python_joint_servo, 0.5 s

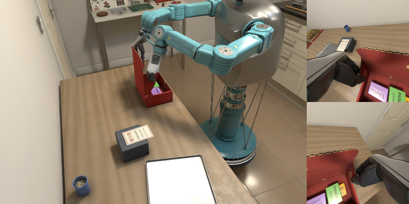R joints 101 -7 -80 47 66 -93 101, 614 37 171, -10 35 -93, 68 -65 -32, 2, tips 19 38 125, 20 57 127, 4 52 124. L joints 97 39 -77 89 68 -101 113, 581 231 172, 2 -37 -93, -44 -84 32, 1, tips 19 -35 125, 20 -56 127, 4 -46 124. Torso joints 283. Base. Camera 683 1171 769, -8 -78 -62, -99 15 -6
right.servo_j([1.767, -0.115, -1.400, 0.826, 1.157, -1.617, 1.756])
right.gripper.move(0.002)
right.move_thumb(0.019, 0.038, 0.125)
right.move_index(0.020, 0.057, 0.127)
right.move_middle(0.004, 0.052, 0.124)
left.servo_j([1.701, 0.689, -1.342, 1.562, 1.195, -1.760, 1.976])
left.gripper.move(0.001)
left.move_thumb(0.019, -0.035, 0.125)
left.move_index(0.020, -0.056, 0.127)
left.move_middle(0.004, -0.046, 0.124)
torso.move(0.283)
base.move(0.000, 0.000, 0.000)

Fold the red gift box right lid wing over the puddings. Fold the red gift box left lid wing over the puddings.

right.servo_j([1.653, 0.154, -1.500, 1.531, 0.845, -1.530, 2.238])
right.gripper.move(0.000)
right.move_thumb(0.015, 0.052, 0.120)
right.move_index(0.020, 0.045, 0.122)
right.move_middle(0.004, 0.053, 0.124)
left.servo_j([1.568, 0.864, -1.400, 2.043, 0.839, -1.641, 2.309])
left.gripper.move(0.000)
left.move_thumb(0.013, -0.046, 0.121)
left.move_index(0.020, -0.045, 0.123)
